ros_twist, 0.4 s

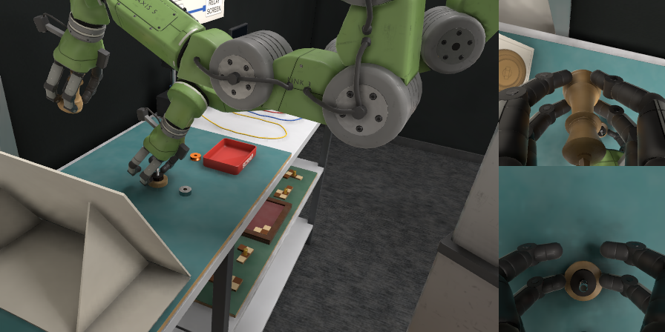R 551 256 833, 43 19 -88, 40 -92 0, 34, tips 18 -25 131, 18 25 131, -18 25 130, -18 -25 130. L 586 396 1034, 39 15 -91, 59 -80 12, 17, tips 19 16 145, 18 -18 146, -18 -19 145, -18 20 146. Base. Camera -225 635 1352, 65 -58 -50, -63 -77 7

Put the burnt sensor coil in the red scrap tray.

right_twist: {linear: {x: 0.000, y: 0.000, z: 0.000}, angular: {x: 0.00, y: 0.00, z: 0.00}}
right_gripper: {position: 0.028}
right_thumb: {thumb_x: 0.000, thumb_y: 0.010, thumb_z: 0.000}
right_index: {index_x: 0.000, index_y: -0.011, index_z: 0.000}
right_middle: {middle_x: 0.000, middle_y: -0.008, middle_z: 0.000}
right_ring: {ring_x: 0.000, ring_y: 0.009, ring_z: 0.000}
left_twist: {linear: {x: 0.000, y: 0.000, z: 0.000}, angular: {x: 0.00, y: 0.00, z: 0.00}}
left_gripper: {position: 0.002}
left_thumb: {thumb_x: 0.000, thumb_y: 0.000, thumb_z: 0.000}
left_index: {index_x: 0.000, index_y: 0.000, index_z: 0.000}
left_middle: {middle_x: 0.000, middle_y: 0.000, middle_z: 0.000}
left_ring: {ring_x: 0.000, ring_y: 0.000, ring_z: 0.000}
cmd_vel: {linear: {x: 0.000, y: 0.000}, angular: {z: 0.000}}
